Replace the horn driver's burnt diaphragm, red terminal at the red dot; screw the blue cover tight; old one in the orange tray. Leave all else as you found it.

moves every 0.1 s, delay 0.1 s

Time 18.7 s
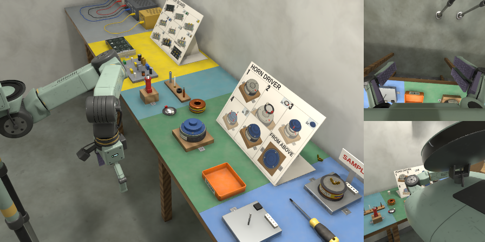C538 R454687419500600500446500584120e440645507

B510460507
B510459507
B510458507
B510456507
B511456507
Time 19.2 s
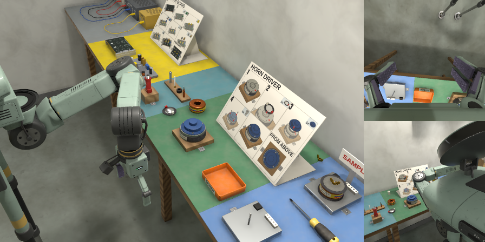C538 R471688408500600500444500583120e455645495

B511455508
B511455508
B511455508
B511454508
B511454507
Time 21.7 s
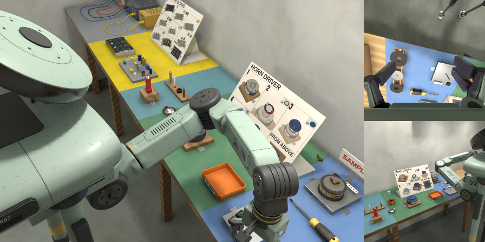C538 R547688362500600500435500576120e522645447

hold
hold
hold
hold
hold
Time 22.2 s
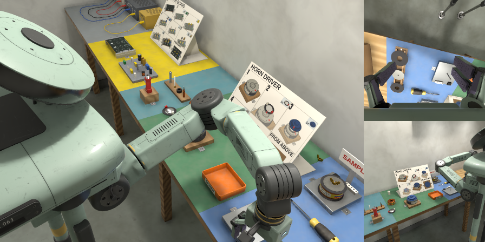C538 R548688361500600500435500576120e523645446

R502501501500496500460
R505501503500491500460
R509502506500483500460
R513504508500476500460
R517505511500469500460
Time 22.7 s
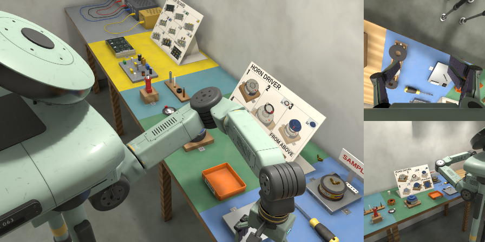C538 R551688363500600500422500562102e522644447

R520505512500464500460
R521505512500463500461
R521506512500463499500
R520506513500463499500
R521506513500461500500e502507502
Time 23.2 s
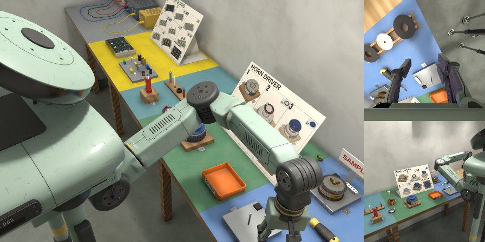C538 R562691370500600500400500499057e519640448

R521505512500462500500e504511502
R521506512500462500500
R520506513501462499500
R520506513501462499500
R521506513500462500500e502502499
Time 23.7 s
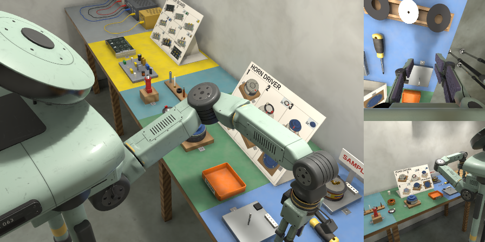C538 R573695377500600500425500433050e520641449

R521506512500463500500e505512500
R521506512500462499500e505510499
R520505512500462499500
R520505512500462499500
R521506513500462500500
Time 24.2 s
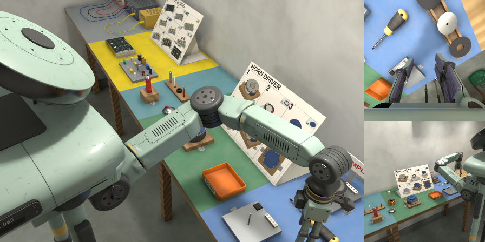C538 R585698383500600500488500401050e521644448

R521506512500463500500
R520506512500462500500
R520506513501462499500
R520505513501463499500
R521505512500462499500
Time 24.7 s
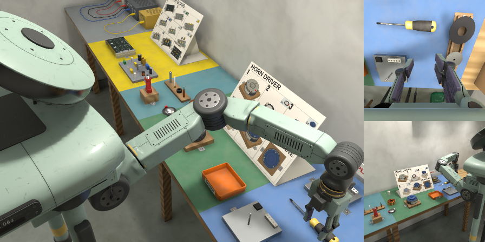C538 R595701390499600500550500413050e523644444

R521506512500462500500
R520507512500462500500
R519508512500463499500
R518510511500462499500
R516514510500462500500
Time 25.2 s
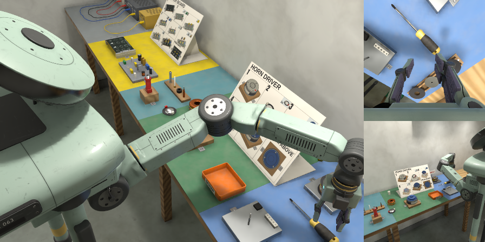C538 R607705397500600500597500474050e526645440

R514518508500463500500
R512521507501464499500
R509521506501469499500
R507520504500476500500
R504516502500485500500
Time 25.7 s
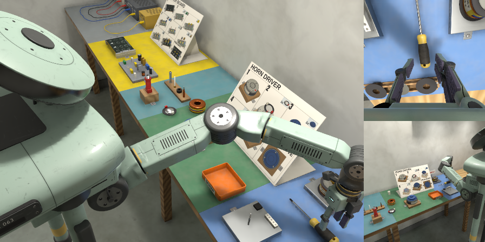C538 R613715401500600500593500537050e530650436

R502511501500493499500
R500505500
R500502500500500500500
R500500500
hold
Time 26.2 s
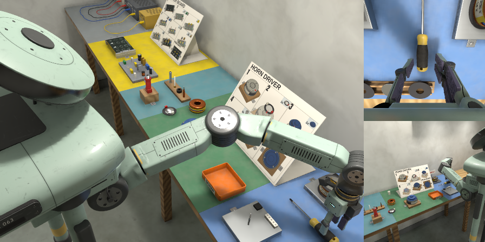C538 R614719401500600500589500546050e530652436

hold
R499502500
R498506501
R497511501500501500500
R496515501
R497517500
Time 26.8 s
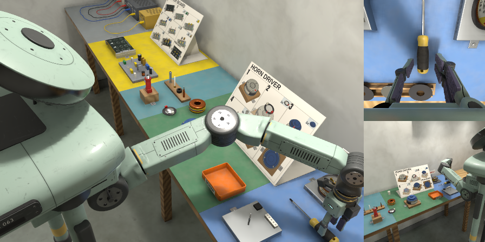C538 R613722401500600500589500545050e530653437

R499517500
R500512500
R500508500
hold
hold
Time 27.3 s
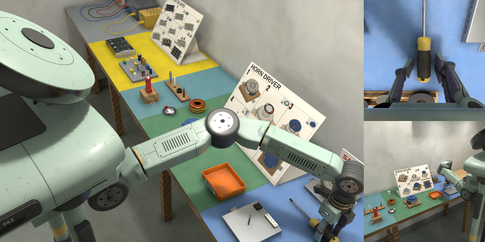C538 R612729402500600500589500545050e530656438

R500500500500500500460
R500500500500500500460
R500500500500500500460
R500500500500500500460
R500500500500500500464
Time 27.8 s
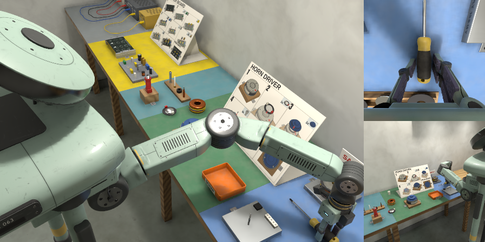C538 R612729402500600500589500545036e530656438

hold
hold
hold
hold
hold
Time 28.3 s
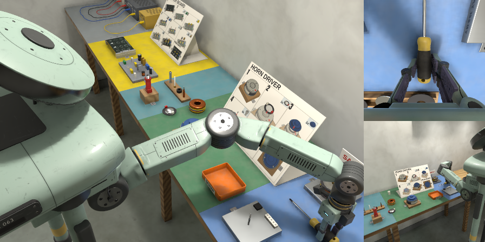C538 R612729402500600500589500545032e530656438

R500497500
R499492500
R497483502
R494475505
R488464509499500500500
R482459513498500499500
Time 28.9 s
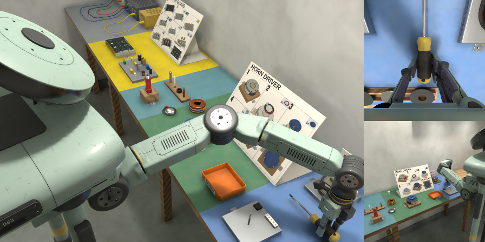C538 R611723403500600500589500545032e529652440

R475460519498500499500
R469466523498500500500e471482534
R463476527497500500500e466492542
R459486530497500500500e463501545
R456494533498500500500e460506544
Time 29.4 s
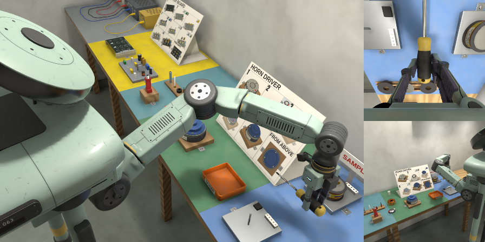C538 R597704413503600496589499545032e514641456

R454498534498500500500e455504541
R452500535497500500500
R453500535497500500500
R453501535498500500500
R454501534498500500500
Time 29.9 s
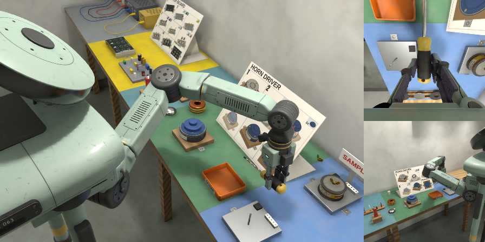C538 R572702431506600492589499545032e488642478

R453500535497500500500
R453500535497500500500e444509517
R454502534498500500500e444512514
R455505533498500500500
R461509528498500500500
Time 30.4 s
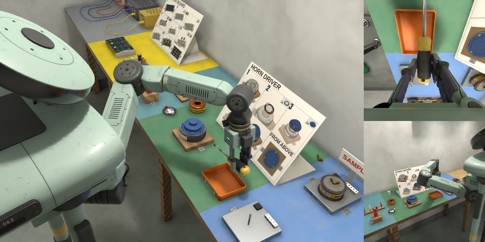C538 R547703450508599488589499546032e457645488

R470511522498500500500
R481511515
R490509508
R495506503
hold
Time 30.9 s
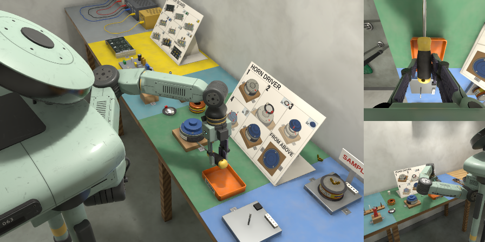C538 R532708460508599485589500546032e439650490

hold
hold
R500502502498500499500
R499505504496500498500
R496509507493500497500
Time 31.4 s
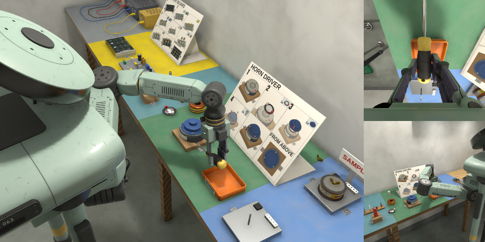C538 R532709461509598483589500546032e439651490

R495513509492500496500
R494514510492500496500
R495511511494500497500
R495504510
R495497509501500500500
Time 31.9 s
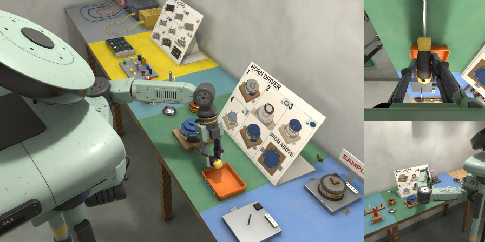C538 R529715466515594470589500546032e431662491

R494490511504499502500
R493485515506499503500
R492482517506500504500e499485497
R492481516506500504500
R492483518507500503500
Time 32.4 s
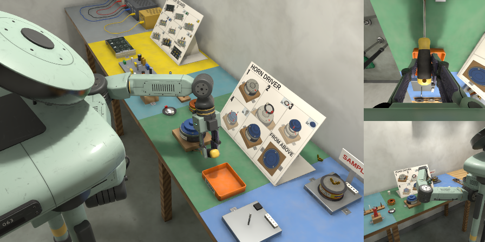C538 R526708471513596475589500546031e429658490

R491483520508500503500
R490485521508501503500
R490488521507501503500
R490490522507500503500
R489492523507500503500
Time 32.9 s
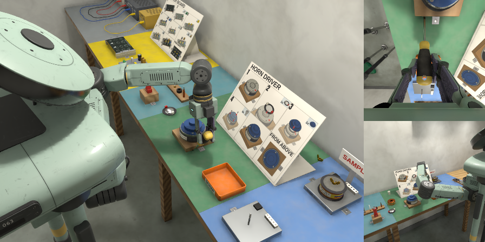C538 R522698480508598484589501546031e428651487

R489494524507500503500
R488495524507500503500
R488497524507500503500
R488499524507500504500
R490501521506500503500
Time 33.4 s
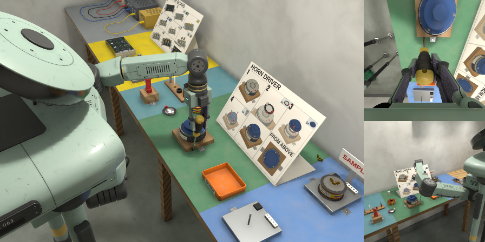C538 R516694491504600493589500546031e425646485

R492502518506500503500
R494503513
R495503508503500502500
R497503504
hold
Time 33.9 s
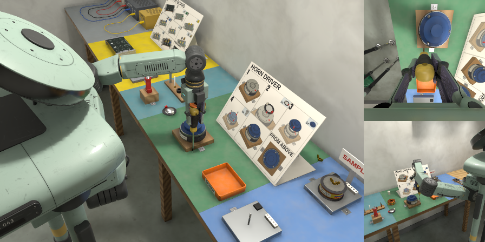C538 R513693498501600499589499546031e424644484

hold
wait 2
R501495498501525501500e504507504
R503487496501549501500e507512507
R503475496501558500500
R500467498500559500500
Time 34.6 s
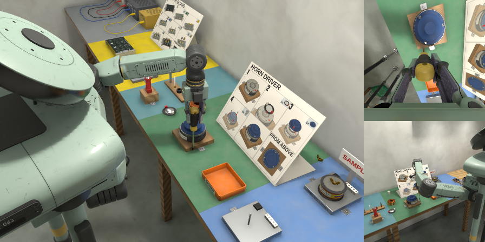C538 R513691497500600500599500511031e425647486

R499464499500560501500e507489498
R499467501500558501500e507487497
R499474504500558500500e508498501
R499484508500558500500e504500501
R498493511500557500500e503500501
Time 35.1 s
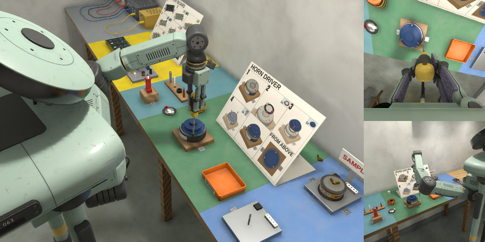C538 R513674497500600500556500417031e429644486

R498498512500557500500e500498499
R498501513500557500500e500501500
R498501513501555500500e499495498
R499503510501557500500e496489495
R498505507500558500500e498497499
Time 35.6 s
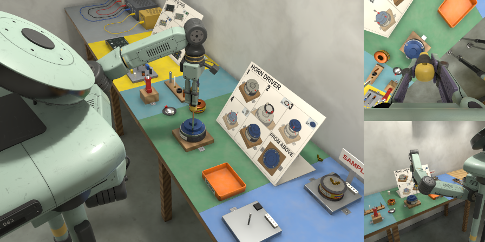C538 R512672504500600500454500411031e430644486

R499506505500558500500e498500500
R500506503500558500500e499504501
R500503501500541500500
R500501500500519500500
hold
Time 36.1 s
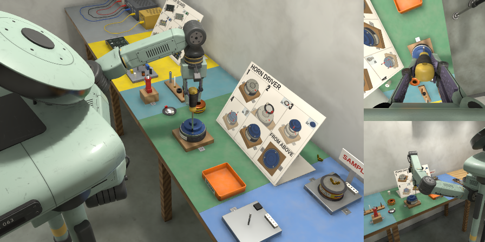C538 R512675506500600500400500491031e429644486

hold
hold
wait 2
R501503499
R501506498500497500500
R501506498500478500500
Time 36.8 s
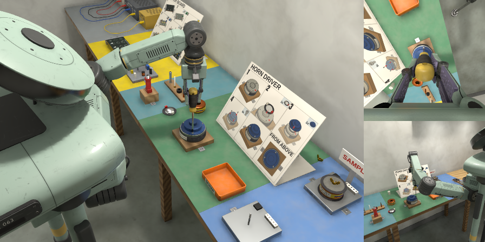C538 R512676506500600500400500493031e429645486

R500503499500457500500
R500502499500446500500
R501502499500445500500
R501502499500446500500
R501502500500445500500
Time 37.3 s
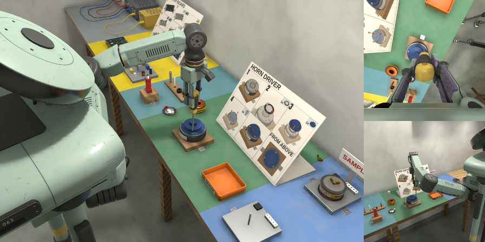C538 R512677505500600500439500421031e428639483

R501502500499446500500e500492496
R501502500500445500500e501499500
R501502500500446500500e501503502
R501502500500445500500e501501501
R501502501499446500500e502501501
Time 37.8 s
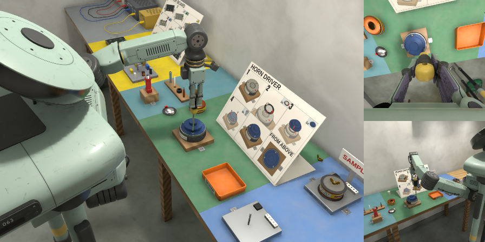C538 R513677505500600500536500407031e427635481

R501502501499446500500e501500500
R501502501500445500500e501503502
R501502500500445500500
R501502501500444500500e502501501
R500502501499445500500
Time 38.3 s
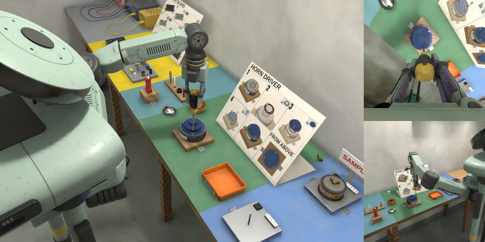C538 R513677506500600500598500482031e428634481

R500502501499445500500e499503501
R500502501500444500500e498501500
R500502501500445500500e500504502
R499502501499450500500e500502501
R500502501499467500500
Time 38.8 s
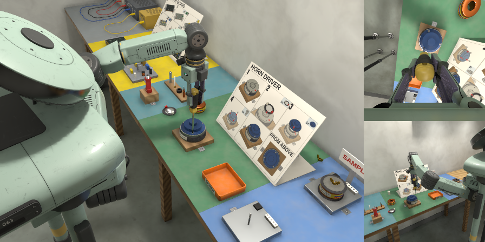C538 R513677506500600500566500575031e428634481

R500502500
R500502500500498500500
hold
hold
R501498500
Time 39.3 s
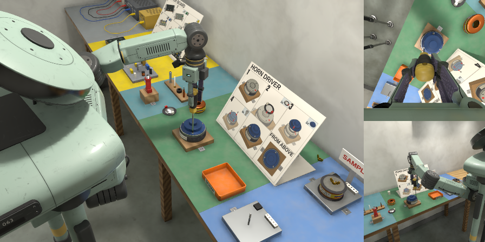C538 R513677506500600500550500587031e428634481

R501495500500505500500
R501495499500526500500
R501497499500547500500
R501500500500557500500
R501500499500559500500
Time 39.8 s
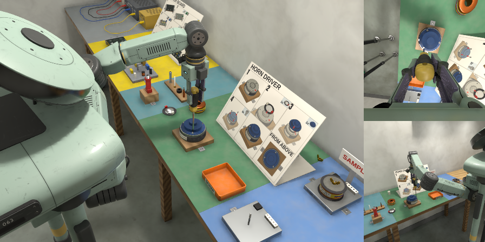C538 R513675506501600500584500554031e428637482

R500500498500560501500
R500500498500560501500e502508504
R500500499500559500500
R499500499500558500500e499501500
R499500499500559500500e498499499
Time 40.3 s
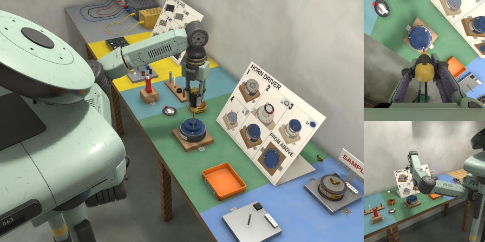C538 R513675505500600500585500447031e430643486

R498499499500559500500e498497498
R498500500500559500500e498499499
R499500500500561500500e499501500
R499500500500560500500e499501500
R499500501500559500500e499501500
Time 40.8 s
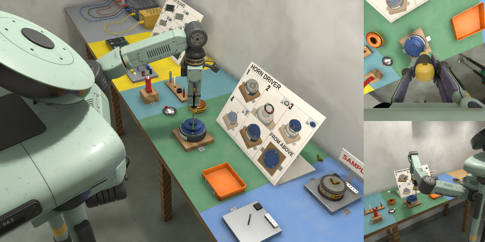C538 R512676505500600500490500401031e429643485

R499499501500560500500e499498499
R499499501500560500500e500500500
R499500501500559500500e499500500
R500500501500560500500e501503502
R500500501500559500500e500498499
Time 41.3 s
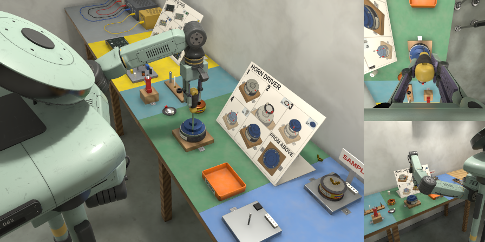C538 R512675506500600500406500465031e429643485

R500500501500560500500e501500500
R500499501500559500500e500497499
R501500501500555500500
R500503501500535500500
R500505500500509500500e499502500
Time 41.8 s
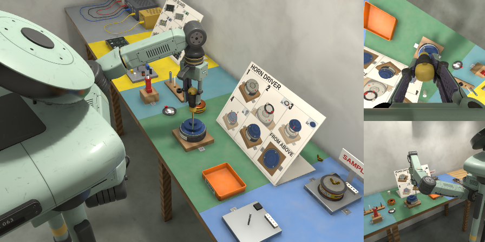C538 R512676506500600500423500564031e429644486

R500504499500477501500
R500502499500453500500
R499502499500443500500
R499502499500440500500e497489495
R500502499500440500500
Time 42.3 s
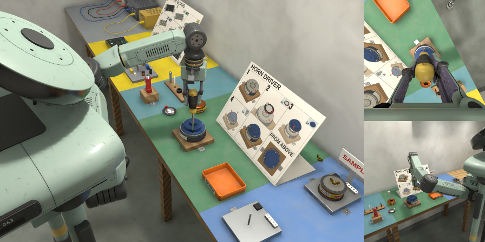C538 R512677506500600500400500505031e428640484

R501502499500440500500
R501502499500440500500e500493496
R501502499500441500500e501499500
R501502499499441500500e501501501
R501502499500441500500e500500500
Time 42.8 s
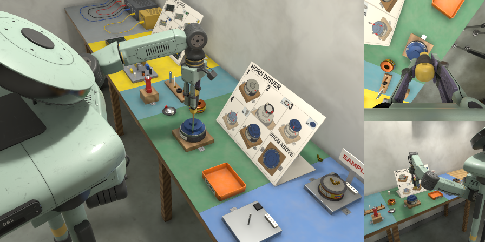C538 R512677505500600500453500412031e427635481

R501502499500441500500e501500500
R501502500499441500500e501503502
R501502501499441500500e501501501
R501502501499440500500e502501501
R501502500500440500500e501499500
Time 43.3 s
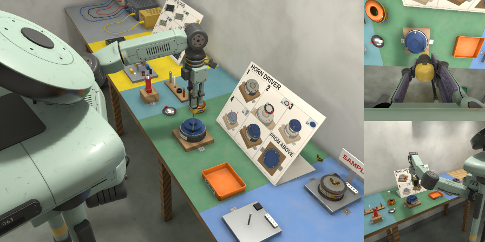C538 R513677505500600500558500419031e428635481

R501502500500441500500e501503502
R501502501500441500500e501500500
R501502502499439500500e501502501
R500502501499440500500e500500500
R500502501500441500500e499501500
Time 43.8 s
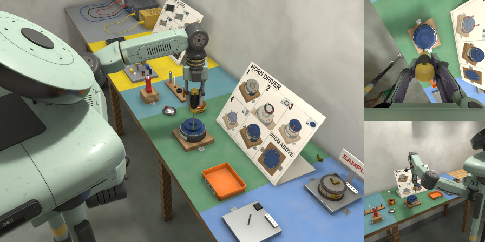C538 R513677506500600500599500517031e428635481

R499502501500440500500e499504502
R499501501500445500500
R500498501500466500500
R500495500500493500500
R501495499500523500500
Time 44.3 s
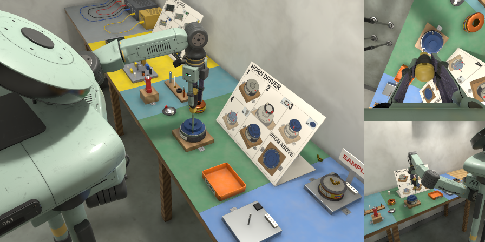C538 R513676506500600500552500586031e428633480

R501498499500547500500
R501499499500558500500
R500500499500560500500
R500500499500561500500
R500500499500560500500
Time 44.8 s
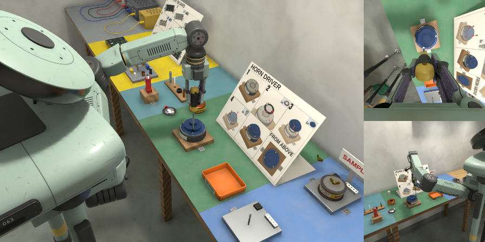C538 R513675506500600500599500512031e429639484

R500500499500559500500e502509504
R499500499500559500500e499498499
R499499498500560500500e499497498
R499500499500560500500e499501500
R499500500500560500500e499500500
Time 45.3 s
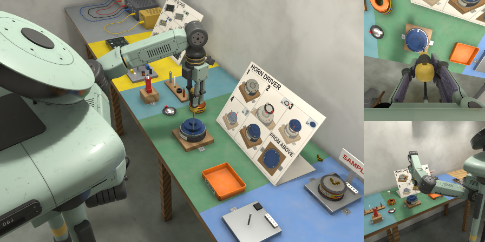C538 R513675505500600500554500416031e430643485

R499500500500560500500e499500500
R498500500500560500500e498497498
R499500501500559500500e498500499
R499499501500560500500e499499499
R499500501500561500500
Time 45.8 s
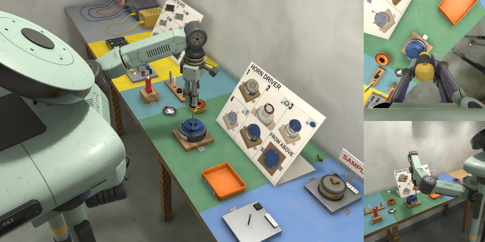C538 R512675505500600500448500415031e429643485

R499500501500559500500e499500500
R500500501500559500500e499500500
R500499501500559500500e499496498
R500500501500560500500e500500500
R500499501500560500500e500497499
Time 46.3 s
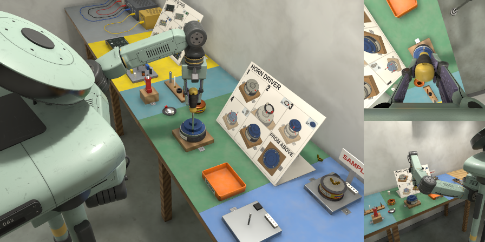C538 R512675506500600500400500498031e429643485

R501500501500555500500e501500500
R500500501500536500500
R500500500
hold
hold
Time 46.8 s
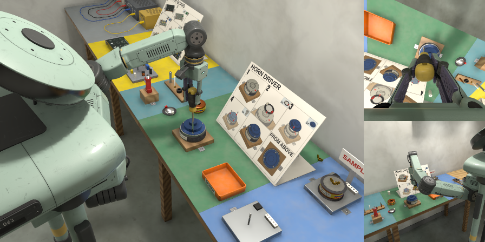C538 R512675506500600500426500568031e429644485

R500502500
R500505500500496500500
R500505500500476500500
R500503499500454500500
R499502499500443500500
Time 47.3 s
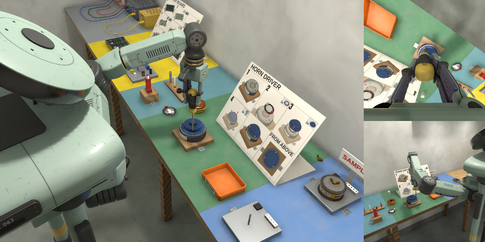C538 R512677506500600500412500547031e429643485

R500502499500441500500
R500502499500440500500
R501502499500441500500e499491496
R501502499500439500500
R501502499500441500500e501499500
